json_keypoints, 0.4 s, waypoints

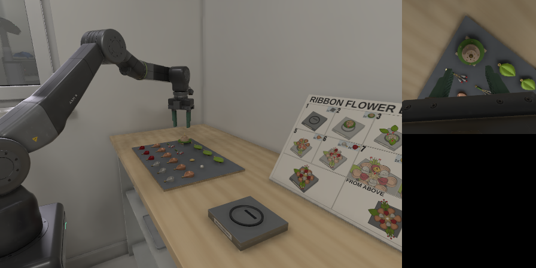R 661 374 101, -1 0 -100, 63 -77 0, 58. Base. Camera 247 -601 346, 45 85 -27, 88 -47 -1
{"arm": {"points": [662.1, 374.7, 221.1, 636.8, 404.2, 101.1, 685.9, 344.2, 101.1]}, "base": [0.0, 0.0, 0.000]}

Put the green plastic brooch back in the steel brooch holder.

{"arm": {"points": [668.7, 383.3, 194.3, 643.6, 413.1, 74.4, 693.6, 353.8, 74.3]}, "base": [-0.1, -0.2, 0.000]}
